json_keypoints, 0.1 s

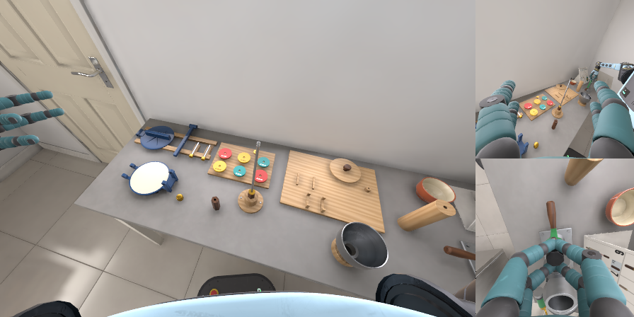R 170 -738 986, -1 -3 -100, 89 -45 1, 0, tips 19 -4 130, 19 5 130, -19 5 131, -19 -4 130. L 412 346 1231, 34 -94 -7, -90 -34 26, 112, tips 19 66 131, 19 -66 131, -19 -66 131, -19 66 131. Base. Camera 126 -6 1443, 61 -4 -79, -7 -100 0
{"right": {"points": [170.7, -733.9, 1106.3, 160.6, -733.3, 986.4, 178.5, -742.3, 986.5], "thumb": [18.8, -4.2, 130.3], "index": [18.6, 5.4, 130.5], "middle": [-18.6, 5.5, 130.6], "ring": [-18.6, -4.2, 129.9]}, "left": {"points": [371.1, 458.8, 1239.8, 352.2, 323.5, 1248.3, 471.1, 368.9, 1214.4], "thumb": [18.5, 66.1, 131.0], "index": [18.6, -66.1, 131.0], "middle": [-18.6, -66.1, 131.0], "ring": [-18.6, 66.1, 131.0]}, "base": [0.0, 0.0, 0.000]}

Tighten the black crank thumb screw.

{"right": {"points": [170.5, -734.3, 1106.9, 161.1, -732.7, 986.9, 177.9, -743.5, 987.1], "thumb": [18.0, 20.2, 114.4], "index": [18.6, -29.1, 104.0], "middle": [-18.6, -28.9, 104.3], "ring": [-18.6, 28.6, 104.7]}, "left": {"points": [371.0, 458.8, 1239.8, 352.2, 323.5, 1248.3, 471.1, 368.9, 1214.4]}, "base": [-0.1, 0.0, 0.000]}
